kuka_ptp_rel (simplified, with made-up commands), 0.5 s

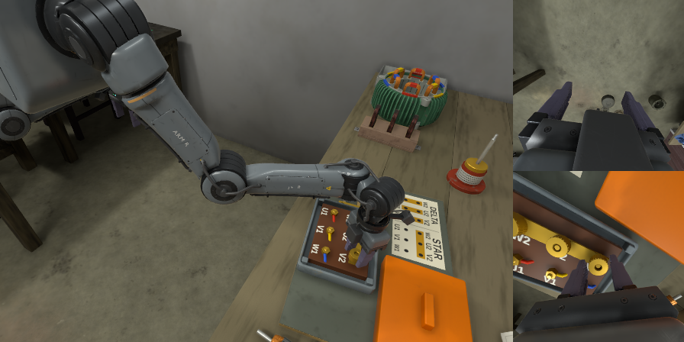R joints 14 23 44 68 54 -97 111, 308 -687 1001, 0 0 -100, -55 -84 1, 42. L joints -23 -1 3 125 1 -102 -4, 293 260 1014, 0 0 -100, 0 -100 0, 94. Torso joints 658. Base. Camera -219 -743 1665, 61 44 -66, 62 -78 4

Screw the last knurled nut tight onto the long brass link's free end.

R: PTP_REL {A1 -2.56, A2 -2.96, A3 5.85, A4 5.63, A5 -26.52, A6 -0.03, A7 -38.26}
